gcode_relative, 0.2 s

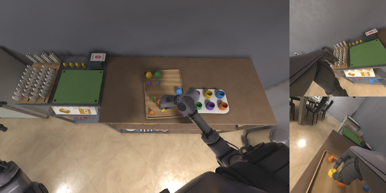R 352 -251 85, 0 0 -100, 64 77 0, 1, tips 15 35 125, 22 60 125, 5 44 69, -12 41 61, -27 39 55. L 594 426 366, 0 0 -100, -100 0 0, 96, tips 15 12 123, 26 -105 124, 5 -106 125, -16 -106 122, -40 -102 103. Camera 210 -28 851, 33 -19 -92, -49 -87 0

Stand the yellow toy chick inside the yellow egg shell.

T1 G91 G1 X-6.2 Y-36.8 Z16.3 A0.0 B0.0 C0.0 S0.0
